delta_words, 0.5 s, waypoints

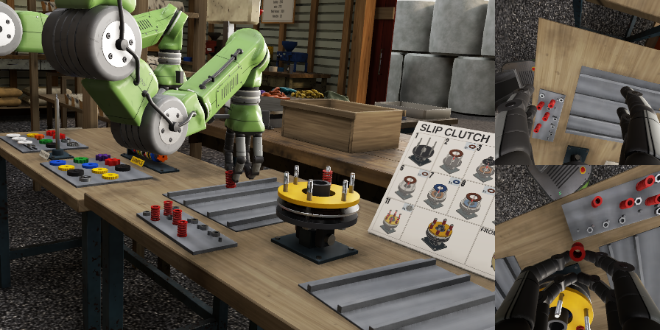R 3 273 1122, 1 100 1, -33 0 94, 13, tips 18 -14 146, 18 15 146, -18 6 143, -18 -8 143. L -198 216 1435, 0 100 0, 65 0 76, 126, tips 19 74 147, 18 -74 147, -18 -74 146, -18 74 147. Base. Camera 1250, 1 22 98, 100 -6 0

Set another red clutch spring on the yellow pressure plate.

R right 86 up 51 away 40 tipaway 0 close 13t500508497i500486495m500496498r500504499 L right 0t500499501i500501500m500500500r500501499 B500500500
